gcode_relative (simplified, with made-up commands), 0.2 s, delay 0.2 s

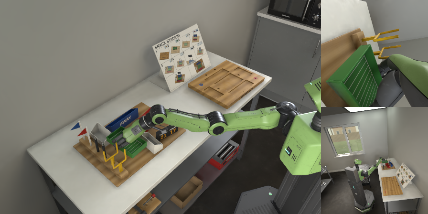R 824 -286 944, 35 -55 -76, 84 55 -1, 96, tips 16 -11 123, 21 106 124, 4 102 126, -13 100 122. Base. Camera 905 624 1917, -20 -73 -65, -96 27 0

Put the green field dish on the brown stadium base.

G91 G1 X-15.0 Y-29.5 Z12.7 A2.1 B1.2 C-3.7 S84.6
M100 (thumb) -0.9 -0.7 -0.5
